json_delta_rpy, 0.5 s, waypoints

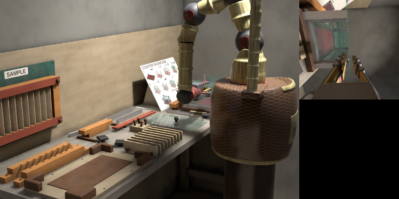R 330 -318 1029, -10 -99 0, 0 0 100, 23. Base. Camera -379 1959 1556, 41 -88 -25, -91 -42 -1

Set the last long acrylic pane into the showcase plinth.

{"arm": {"position": {"x": -0.9, "y": -7.0, "z": -0.1}, "rotation": {"roll": 0.2, "pitch": 0.3, "yaw": 0.2}, "grip": 0.00}, "base": {"forward": 0.0, "left": 0.4, "turn_left": 0.0}}
